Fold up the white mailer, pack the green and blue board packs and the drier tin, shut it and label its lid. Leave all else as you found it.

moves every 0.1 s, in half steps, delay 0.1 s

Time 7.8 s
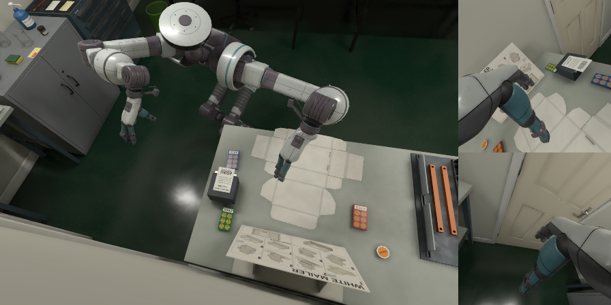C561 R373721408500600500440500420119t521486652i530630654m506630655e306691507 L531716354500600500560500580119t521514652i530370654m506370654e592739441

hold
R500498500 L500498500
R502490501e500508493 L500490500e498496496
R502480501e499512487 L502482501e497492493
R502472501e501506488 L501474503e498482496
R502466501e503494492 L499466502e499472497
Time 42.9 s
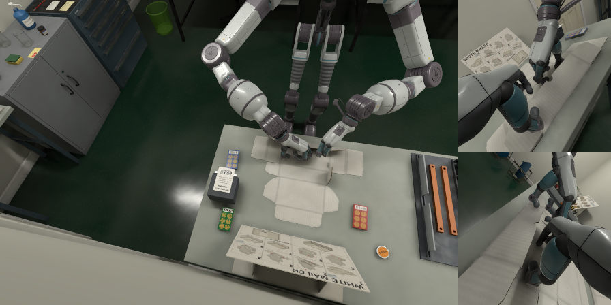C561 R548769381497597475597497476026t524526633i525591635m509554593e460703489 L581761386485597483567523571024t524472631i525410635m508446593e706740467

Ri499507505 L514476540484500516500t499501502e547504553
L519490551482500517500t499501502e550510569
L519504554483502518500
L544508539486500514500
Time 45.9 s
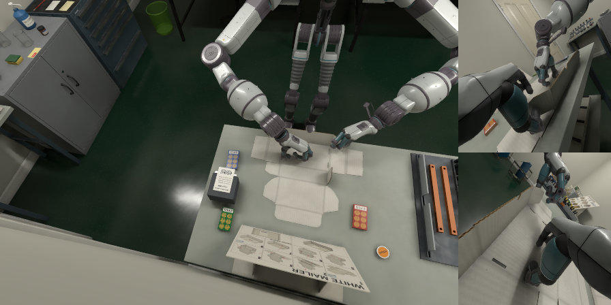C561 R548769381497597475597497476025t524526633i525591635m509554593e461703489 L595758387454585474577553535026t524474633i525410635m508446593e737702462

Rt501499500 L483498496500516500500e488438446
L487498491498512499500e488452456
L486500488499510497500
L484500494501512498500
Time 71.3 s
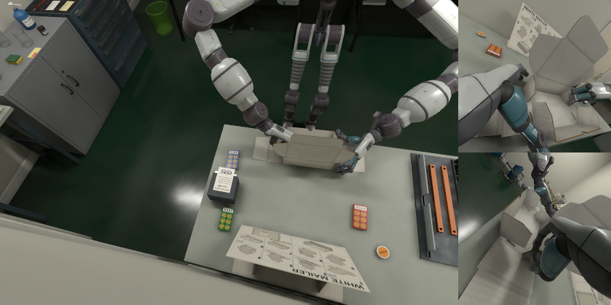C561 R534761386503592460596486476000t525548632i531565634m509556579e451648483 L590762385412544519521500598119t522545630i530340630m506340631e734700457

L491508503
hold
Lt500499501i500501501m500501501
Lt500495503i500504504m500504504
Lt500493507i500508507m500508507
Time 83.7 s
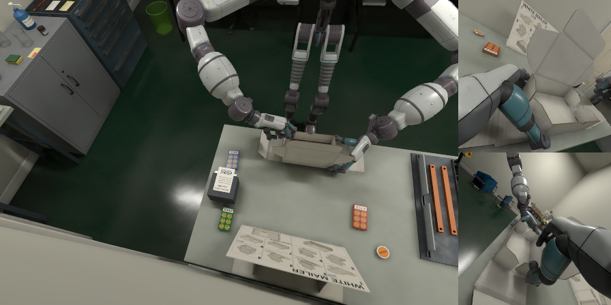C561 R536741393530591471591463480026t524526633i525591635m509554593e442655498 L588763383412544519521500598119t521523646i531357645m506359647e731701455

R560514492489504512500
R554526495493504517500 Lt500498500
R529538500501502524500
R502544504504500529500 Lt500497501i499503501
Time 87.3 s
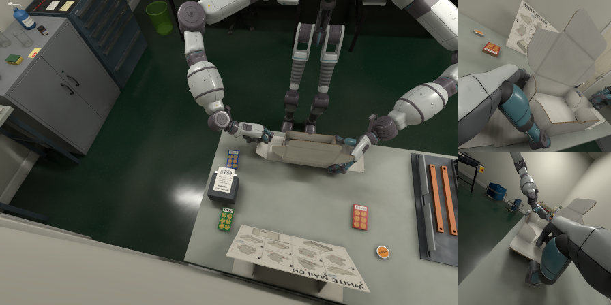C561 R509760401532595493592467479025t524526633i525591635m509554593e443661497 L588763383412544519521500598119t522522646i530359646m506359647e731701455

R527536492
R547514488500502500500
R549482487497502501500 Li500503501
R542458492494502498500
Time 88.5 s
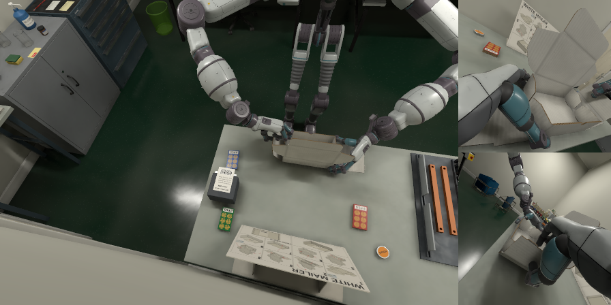C561 R532745395531592475590463478027t524525634i525591635m509554593e442654498 L589763383412544519521500598119t521522646i531359646m506359647e731701455

R563486489488504504500
R565496488488504507500
R563508492491504511500 Li500503502
R554516495493504514500t499504498
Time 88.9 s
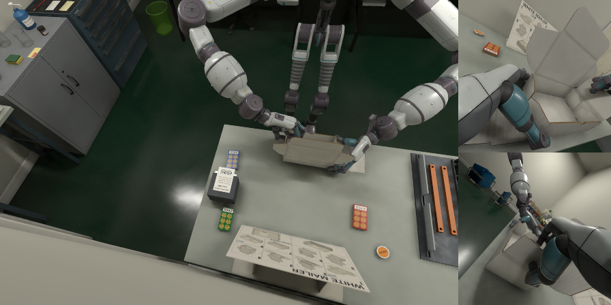C561 R546743392525591466592467478030t524522635i525591635m508556594e445650492 L589763382412544519521500598119t521521646i530357644m506359647e732701455

R531534501499500523500t499507497m500498499 Lt502497501i501506503
R508548506504498527500 Li502508504
R502554504505498518500t501509497 Lt505497502i503509504
R507554504502500504500m500496499
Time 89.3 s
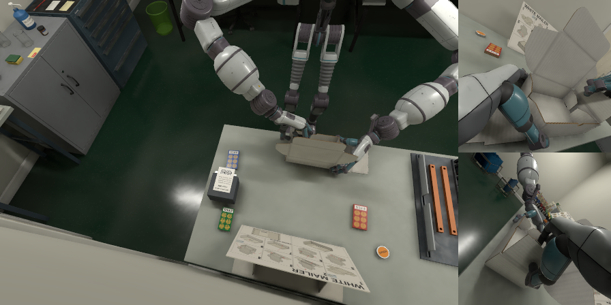C561 R548746392508594466596483477030t522523633i525591635m508558590e456632480 L590763383412544519521500598119t520521646i528355644m506359647e732702456

R509546501t503508498 Lt505496502i504510505
Rt503509498m500496504
Rt504509498m501496506 Li504510505
Rm501496508
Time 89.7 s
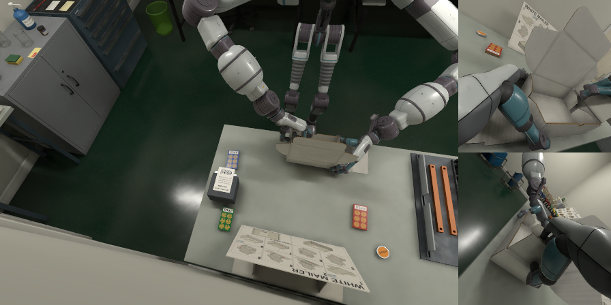C561 R547749392506594467596486477028t522525632i525591635m508556584e457632479 L590763383412544518520500598119t521523645i530356645m506359647e732702456

Rm501496509 Lt504494502i503511504
Rt504509499m501497511 Li503511504
Rm501497512 Lt505493503i503511505
Rt505510499m501498513
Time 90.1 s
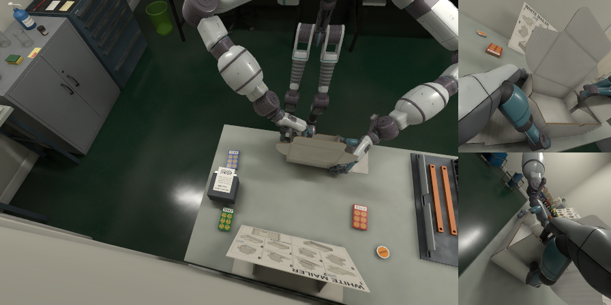C561 R548748392506594466596485477028t523524633i525591635m508555585e457632479 L590763382412544518520500598119t522523645i530358645m506359647e732702456

Rt505510498m501498514 Lt505494503
Rm501499515 Lt504494503
R504522505t505511497m500498515 Li502511504
R503512507m500498516
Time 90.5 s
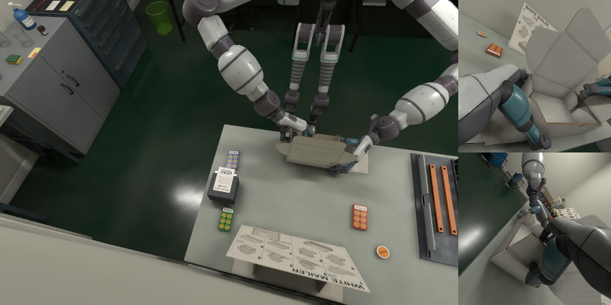C561 R548748392506594467596486477029t524524635i525591635m509556587e457632479 L590763382412544518520500598119t522524646i531358646m506359647e732702456

R498504506t504512496m500498516 Li502511504
R497496505m500499516
R493484503t501512496m499499515 L492502504t502493502i501509504
R492470502 L496502502t502493502
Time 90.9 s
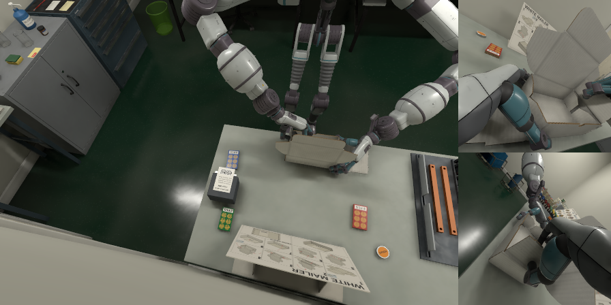C561 R547745393507594466596485477028t527524634i525591635m509555596e456630482 L590763383412544518520500598119t523523646i532361646m506359647e732702456

R484454506504502498500t499511496m499499510 L503502499i500507503
R476444515509502501500m500500505 L506502499t501496502i500506502
R462452528511502505500t497495502m500499493 L511502498500500500500i499504502
R450474539513504506500t498492503m500499489 L510500499t500496501i499504501
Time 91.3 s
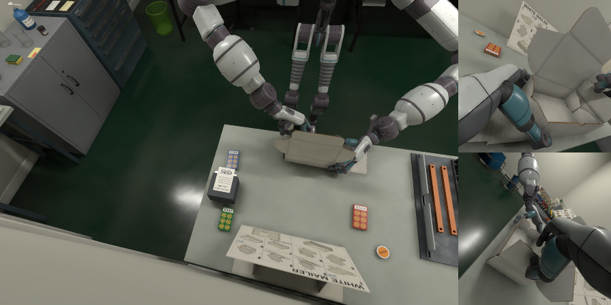C561 R543735395506595469596486476016t526535630i525591635m508554608e455619487 L590763382412544519521500598119t525521646i533363648m506359647e732703457

R458490530t498492503m500499489 L506502499t499496501i498503501
Rt499495501m500500494 Lt498496501i498502501
Rm500502495 Lt498497501
R502504497502500501500 L501502498t498498501i499502501
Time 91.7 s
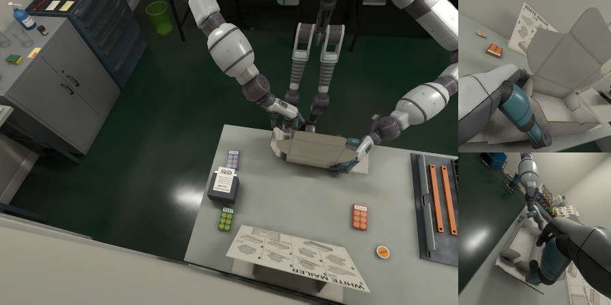C561 R536733400504596473596489474024t524527633i525591635m508553595e454615491 L591763382412544519521500598119t524520647i531361647m506359647e733704458

R501502498
Lt498499500i499503500
Li500502500
L501502503
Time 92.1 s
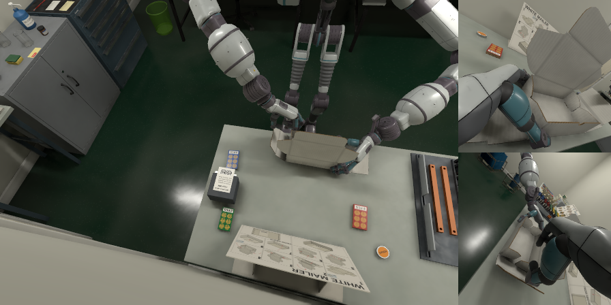C561 R536733400503596474596490474026t524526633i525591635m508555593e454615490 L591763382412544519521500598119t522520647i530361646m506359647e733704458

R500502500 Li500501500
Lt499500500
L500500500i500501501
hold
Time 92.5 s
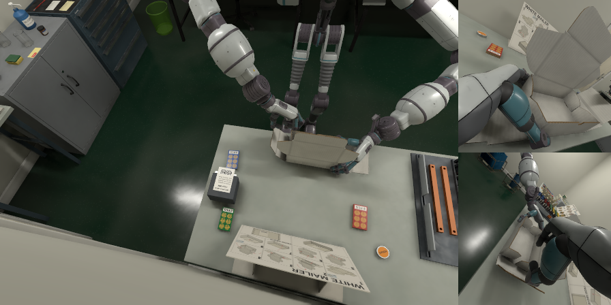C561 R536733400503596474596490474026t524526633i525591635m508555593e454615490 L591763382412544519521500598119t522521647i530360645m506359647e733704458

Lt499500500i500501501
hold
Rt500499502i499501503
Rt501493510i498510512 Li501502501
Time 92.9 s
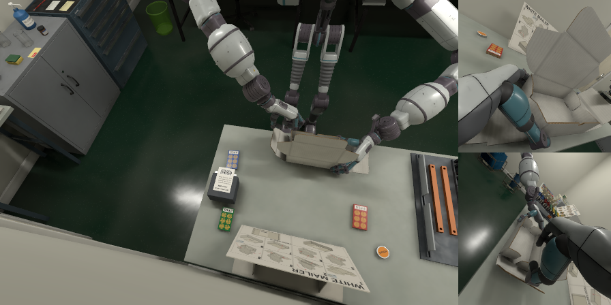C561 R536733400503596474596490474026t524526633i525591636m508555593e454615490 L591763382412544519521500598119t521522646i530358646m506359647e733703458

Rt500479519i497525518
Rt501467516i498533513
Rt498469508i499527504
Rt497480500
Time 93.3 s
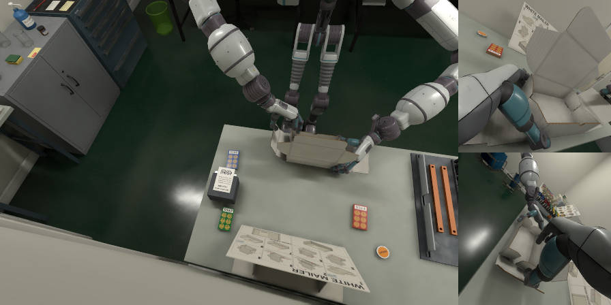C561 R536733400503596474596490474075t524494653i521626653m508555593e454615490 L591763382412544519521500598119t521523646i531358646m506359647e733703458

Rt497492499
hold
Lt500497501i500503501
Rt500504501i500496501 Li500502501
R486498503t500508501i500489502 Lt499499501i499500500m500498499
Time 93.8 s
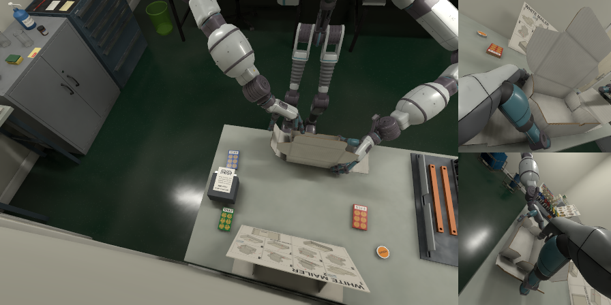C561 R536733400503596474596490474084t521487652i521629653m508555593e454615490 L591763382412544519521500598119t522523646i531359646m506359647e733703458

R465496506t500511501i500487502
R452492507t500511500i500487501 Li500500499
R448492506t500510500i500489500e469518539
R447494503t500510500i500489500e470524538
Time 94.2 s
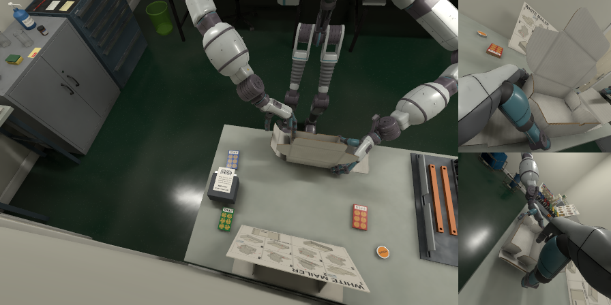C561 R526731401503596474596489474060t522502653i521611655m508555593e449617496 L591763382412544519521500598119t521524646i530357644m506357646e733704458

R445496499t500511500i500489500e469528539
R446502498501500498500t500512500i500489500e468540537 Lt499498501i500501501
R447498496499500497500t500512500i500489500e464550543 Lt499498500
R449506497500500493500t500511500i501489500e466566544 Lt498498500
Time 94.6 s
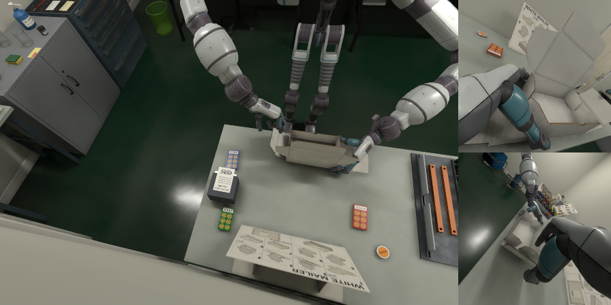C561 R517731401504596474596488474041t522514653i521599655m508555593e442625505 L591763382412544519521500598119t520524646i530356644m506357646e733704458

R449512497499498487500t500510500i500495500e465582542
R455518496498498484500t500507500i501495500e471582536 Lt498498500i500503501
R465532498497500483500i500493499m500500499 Lt499498500
R478540497497500483500t500498500i500498500m500500501 Lt500499500
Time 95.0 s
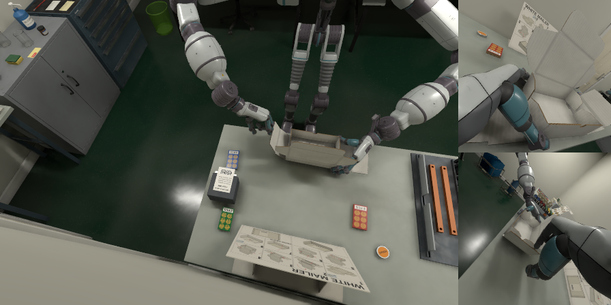C561 R507735400514595473594479475028t521524653i522591655m508555592e436641512 L591763382412544519521500598119t519524645i530356644m506357646e733703458

R488550499498500482500t500501500m500500501 Lt501499500
R495554497498500482500t500506499i500495499m501500500 Lt502499500
R498556499497500483500t501514498i502487498m500500496 Lt502499500
R501554498496500485500t500501500i500499500m500500501 Li501503502
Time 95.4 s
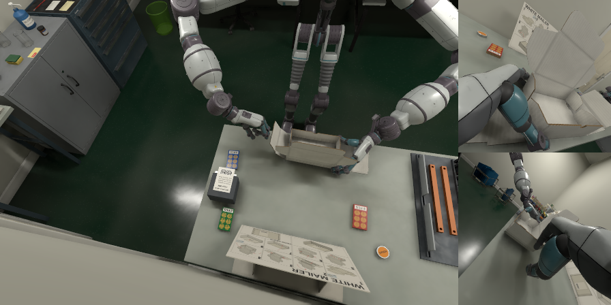C561 R506745399526592472591466475020t522529652i523585654m509554592e435655513 L591763382412544519521500598119t520524644i530357644m506357646e733703458

R502554501497498486500t500496501i499506501m500500501 Lt501500501
R502540501499500490500
R501520498499500494500 Lt501501500
Li500502501
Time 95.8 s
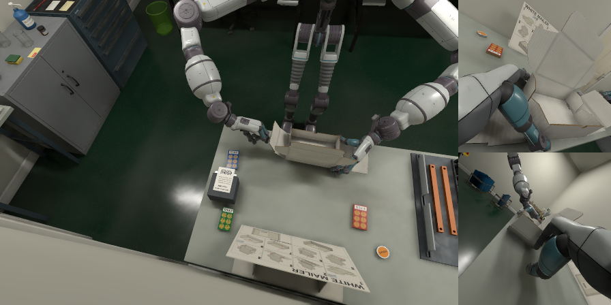C561 R507754399534590471588459476026t522526653i522590655m509554593e436664513 L591763382412544519521500598119t521526644i531357645m506357646e733703458

hold
Li499502500
hold
hold
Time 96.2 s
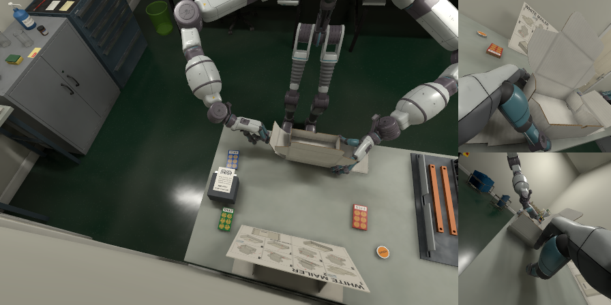C561 R507754399534590471588459477026t522526653i522591655m509554593e436664512 L591763383412544519521500598119t522526644i531358644m506357646e733704458

L498500499i500501501
Li500501501
hold
hold
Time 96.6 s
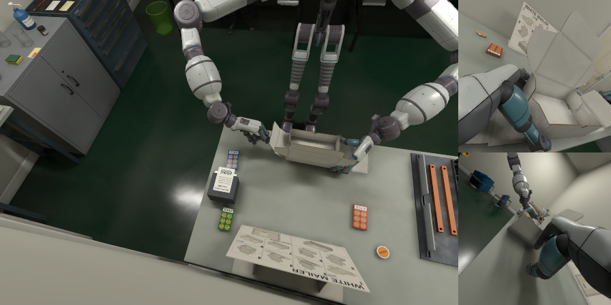C561 R507754399534590471588459477026t522526653i522591655m509554593e436664512 L591763382412544519521500598119t522526644i530356644m506357646e733704458

R514490512500502500500
R531480518500506500500
R547468509
R556464492
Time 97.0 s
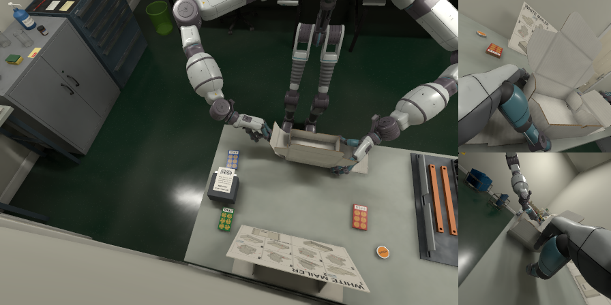C561 R512750402533590470588459474026t522526653i522591655m509554593e435661515 L591763382412544519521500598119t522526644i530356644m506357646e733704458

R561468481
R565476478e515478460 Lt499500500
R565484478e517482456
R568490478e519492453 Lt500502499i500499499m500501501
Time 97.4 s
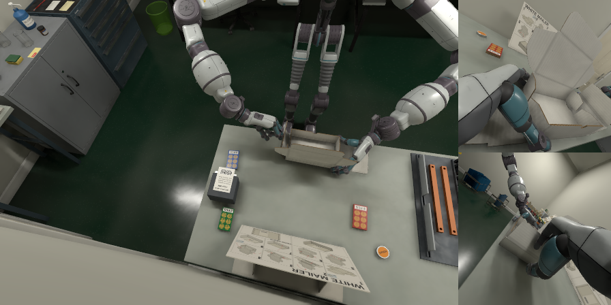C561 R526744397533590470588459474026t522526653i522590655m509554593e438657507 L591763382412544519521500598119t521526644i530356644m506357646e733704458

R565504481e520504456 Lt500501500i500498499m500505503
R561510481500500500500t500503500i500499500e521506458 Lm500508505
R556516484502500504500t500502500e523500455 Lm500510506
R550522490503500507500t500508499i501495500m500500499e523494455 Lm500511506
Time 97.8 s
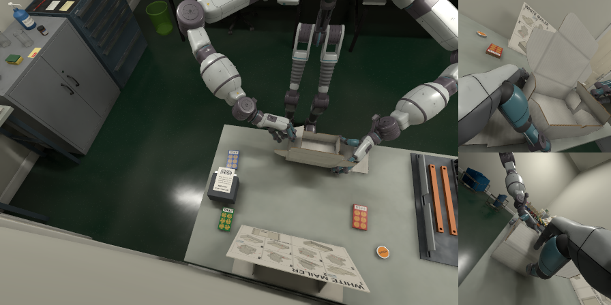C561 R540747394531591472588461474023t522528653i522589654m509554592e442657497 L591763382412544519521500598119t521528644i530354643m506364652e733704458

R531514494t501514497i502488498m500500496 Lt500492503i500505502m500499499
R511504498t502521495i503481496 Lt501483506i500511504m500501498
Rt501514497i502488497m500500496 Lt501476508i500515506m500504498
Rt500505499i500499500m500500496 Lm500506500
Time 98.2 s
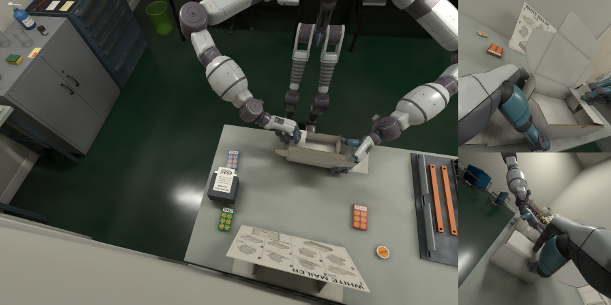C561 R542748393530591472589463474005t521539651i524574652m509554588e444656494 L592763382412544519521500598119t519521646i529360645m506363650e733704459

Rt501500501i499506502m500500496 Lt503481505m500509501
Rt501498501i499508502m500500496 Lt504482505i500508503m500510502
Ri499506502m500500497
R503504499500500500500t501498501i499504501m500500499 Lm500511502
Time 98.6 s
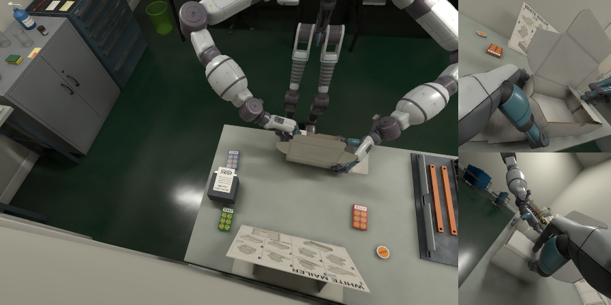C561 R543747393530591471589463474011t521536652i524581654m509554584e444656494 L592763382412544519521500598119t519519647i530362646m506363650e733705459

Ri499503501m500500502
Rm500500504
Rt501499500i500502500m500500504
Rm500500504
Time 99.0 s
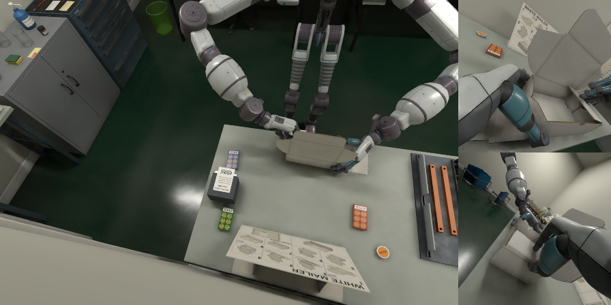C561 R543747393530591471589463474014t520534653i523583654m509554587e444656494 L591763383412544519522501598119t520518648i530362646m506363650e733705459

hold
R501508498i500501500m500500502
R502518497t501498501i499502501m500500502
R504526493502500501500t501496501i499503501m499500503
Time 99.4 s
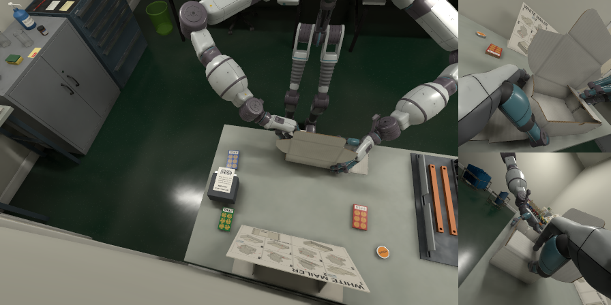C561 R543747393530591471589463474015t520534652i523585654m509554590e444656494 L591763383412544519522501598119t520518648i529362646m506363650e733705459

R509524494503500507500t501494501i499503500 Lt503485503m500513502
R513518492504500515500m500500502
R512510493506500521500t502500500
R511514498507500522500t502503500i500499500m500500501 Lt501486503
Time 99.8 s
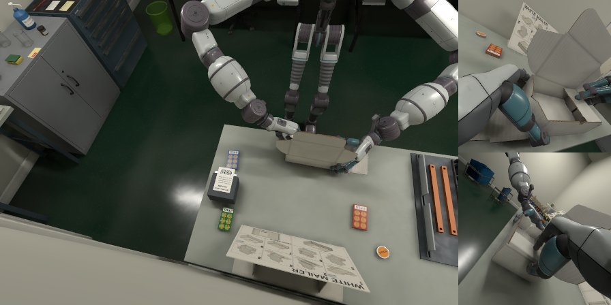C561 R544751391519595474592474472025t520525654i522588654m509554592e449649487 L591763382412544519521501598119t521517648i529362646m506362650e733705459

R509522501507500522500t501505499i500499500
R504522501508500520500t502510498i501495499m500500499
R500522500508500517500t501510498m500500497
R500518500506500513500t501509499
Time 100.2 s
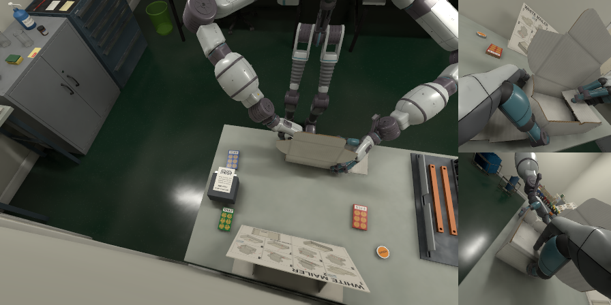C561 R544755392507597478595487471021t521528653i523586654m509554591e457637478 L591763382412544519521501598119t521518648i529362646m506362650e733705459

R499514502502500508500t501508499i500495499m500500497
Rt501508499i500495499m500500497 Lt501487503i500507503m500514503
R502504501502498501500t501509499i500495500m500500497
Ri501494499
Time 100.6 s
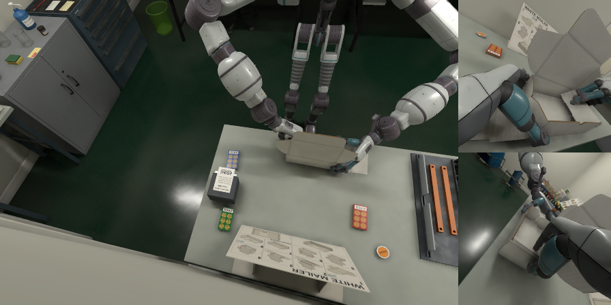C561 R544756392504598479595490471018t521530653i523584654m509554588e460634475 L591763382412544519521501598119t521518648i529361646m506362651e733705459

Rt502510499i501493499m500500498
R502504501500500500500t502511498i501493498
Rt502512498i501493499m500501498
R499510502499500497500t502513497i501493498
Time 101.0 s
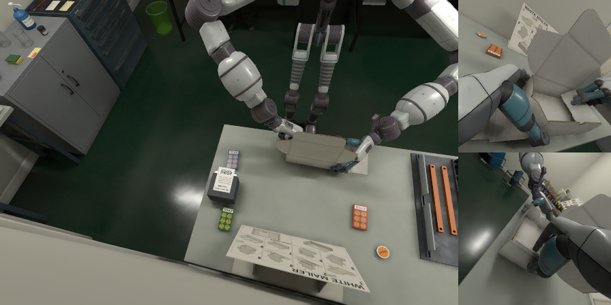C561 R543756392504598479595490471016t521531653i523581653m509554585e460633475 L591763382412544519521501598119t521518648i529362646m506362651e733705459

R495516504499500494500t502515497i501491498m500500498 Lt500487503i500507502m500515502
R489520505497498491500t502516497i501491498
R487516506497498486500i501491498m500500498
R487512506497500483500t502514497i501490498
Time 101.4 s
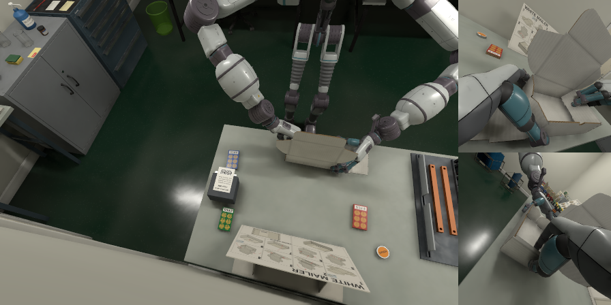C561 R542758392509597477595484472006t521539652i524576653m509554583e455642480 L591763382412544519521501598119t520518648i529362646m506362651e733705459

R489504505493500481500t503513497i502490497
R492502504493500481500t503512497i502489497m500500499
R492500504495500482500t503513497i502489497
R496498502496500488500t503513497i501490497m500501499
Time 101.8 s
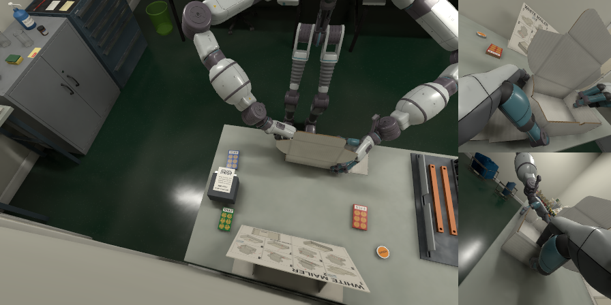C561 R540758393521594474592472473000t521544651i525571652m509555582e447655489 L591763382412544519521500598119t521518648i529362646m506363651e733704459

R502500501499500497500t503514496i502489496m500501499
R507504500504500512500t503515495i502487495m500501498
R511508498508500524500t503516495i502486495 Lt500488502i500505502m501516502
R511510498510498528500t503517495i502485495
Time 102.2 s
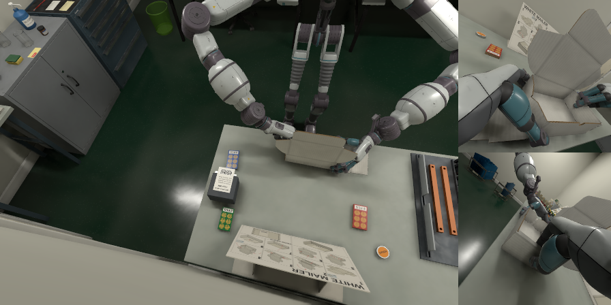C561 R540758393515596476594479472000t521545651i525569652m509556580e451648484 L591763382412544519521501598119t520518648i529362646m506363651e733705459

R508512498508498527500i502487495m500500499
R504514501507500519500t504517494
R502516501505500511500t504518494i502488496
R500516500
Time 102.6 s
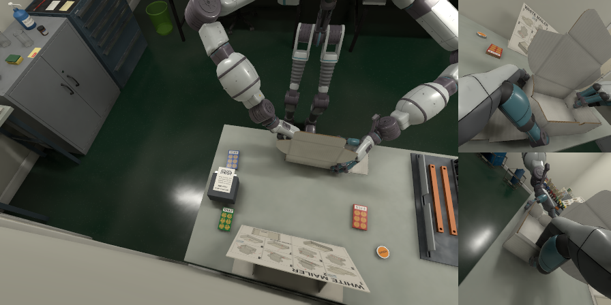C561 R540758393501598479596493471000t521545651i525568652m509556579e460634475 L591763382412544519521501598119t520518648i529362646m506362651e733705459

hold
Rt502517494i502487495
hold
R500516500501500498500 Lt500492502i500504502m500511502
R500518500499498494500 Lt500498501i500501501m500503501
